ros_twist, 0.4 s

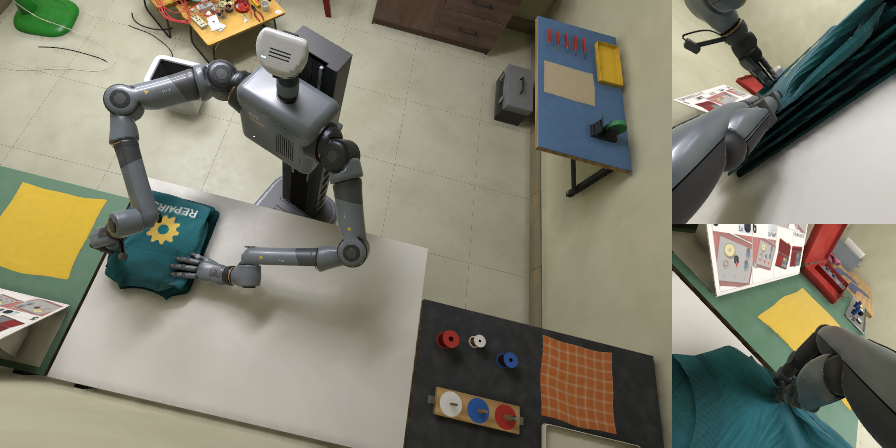R 665 -246 76, 0 1 -100, 56 -83 -1, 0, tips 12 41 124, 24 50 125, 6 55 127, -13 48 121. L 556 3 -9, 21 -42 -88, -38 80 -47, 27, tips 55 -104 74, 33 -143 96, 6 -153 101, -22 -144 97. Base. Camera 675 445 1324, -38 -11 -92, -54 83 13

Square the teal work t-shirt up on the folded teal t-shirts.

right_twist: {linear: {x: 0.003, y: -0.004, z: 0.006}, angular: {x: 0.00, y: 0.00, z: 0.00}}
right_gripper: {position: 0.000}
right_thumb: {thumb_x: 0.000, thumb_y: 0.000, thumb_z: 0.000}
right_index: {index_x: 0.000, index_y: 0.000, index_z: 0.000}
right_middle: {middle_x: 0.000, middle_y: 0.000, middle_z: 0.000}
right_ring: {ring_x: 0.000, ring_y: 0.000, ring_z: 0.000}
left_twist: {linear: {x: 0.000, y: 0.000, z: 0.000}, angular: {x: 0.00, y: 0.00, z: 0.00}}
left_gripper: {position: 0.024}
left_thumb: {thumb_x: 0.000, thumb_y: 0.000, thumb_z: 0.000}
left_index: {index_x: 0.000, index_y: 0.000, index_z: 0.000}
left_middle: {middle_x: 0.000, middle_y: 0.000, middle_z: 0.000}
left_ring: {ring_x: 0.000, ring_y: 0.000, ring_z: 0.000}
cmd_vel: {linear: {x: 0.000, y: 0.000}, angular: {z: 0.000}}
